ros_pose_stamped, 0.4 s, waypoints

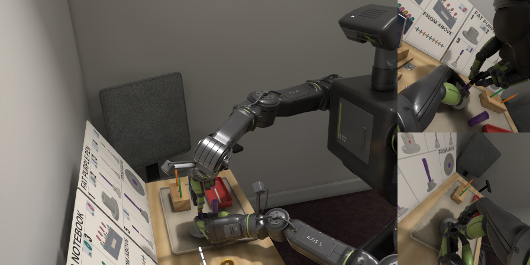R 558 9 106, 0 0 -100, 3 -100 0, 3, tips 15 35 124, 24 53 125, 6 53 125, -10 42 57, -22 41 51. L 553 12 57, 33 -90 -27, -94 -34 -1, 0, tips 16 -39 123, 16 -60 124, 7 -45 63, -10 -43 56, -22 -42 51. Base. Camera 721 919 723, -17 -90 -41, -97 22 -7
right_pose: {position: {x: 0.5577, y: 0.0090, z: 0.1056}, orientation: {x: -1.000, y: -0.014, z: -0.002, w: 0.001}}
right_gripper: {position: 0.0032}
right_thumb: {thumb_x: 0.0153, thumb_y: 0.0349, thumb_z: 0.1240}
right_index: {index_x: 0.0237, index_y: 0.0529, index_z: 0.1247}
right_middle: {middle_x: 0.0063, middle_y: 0.0532, middle_z: 0.1250}
right_ring: {ring_x: -0.0097, ring_y: 0.0415, ring_z: 0.0566}
right_little: {little_x: -0.0219, little_y: 0.0413, little_z: 0.0508}
left_pose: {position: {x: 0.5527, y: 0.0116, z: 0.0565}, orientation: {x: 0.654, y: -0.458, z: 0.495, w: 0.343}}
left_gripper: {position: 0.0000}
left_thumb: {thumb_x: 0.0156, thumb_y: -0.0394, thumb_z: 0.1229}
left_index: {index_x: 0.0157, index_y: -0.0605, index_z: 0.1240}
left_middle: {middle_x: 0.0067, middle_y: -0.0449, middle_z: 0.0628}
left_ring: {ring_x: -0.0100, ring_y: -0.0427, ring_z: 0.0560}
left_little: {little_x: -0.0220, little_y: -0.0422, little_z: 0.0506}
base: {forward: 0.0000, left: 0.0000, turn_left: 0.000}

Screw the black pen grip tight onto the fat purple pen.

right_pose: {position: {x: 0.5579, y: 0.0091, z: 0.1065}, orientation: {x: -0.992, y: -0.129, z: -0.003, w: 0.004}}
right_gripper: {position: 0.0056}
right_thumb: {thumb_x: 0.0153, thumb_y: 0.0325, thumb_z: 0.1241}
right_index: {index_x: 0.0238, index_y: 0.0551, index_z: 0.1248}
right_middle: {middle_x: 0.0065, middle_y: 0.0559, middle_z: 0.1251}
right_ring: {ring_x: -0.0102, ring_y: 0.0420, ring_z: 0.0561}
right_little: {little_x: -0.0216, little_y: 0.0414, little_z: 0.0506}
left_pose: {position: {x: 0.5525, y: 0.0106, z: 0.0558}, orientation: {x: 0.653, y: -0.459, z: 0.495, w: 0.343}}
left_thumb: {thumb_x: 0.0209, thumb_y: -0.0752, thumb_z: 0.1020}
left_index: {index_x: 0.0278, index_y: -0.0111, index_z: 0.0879}
left_middle: {middle_x: 0.0066, middle_y: -0.0448, middle_z: 0.0630}
left_ring: {ring_x: -0.0102, ring_y: -0.0428, ring_z: 0.0560}
left_little: {little_x: -0.0216, little_y: -0.0423, little_z: 0.0504}
base: {forward: -0.0002, left: -0.0004, turn_left: 0.000}
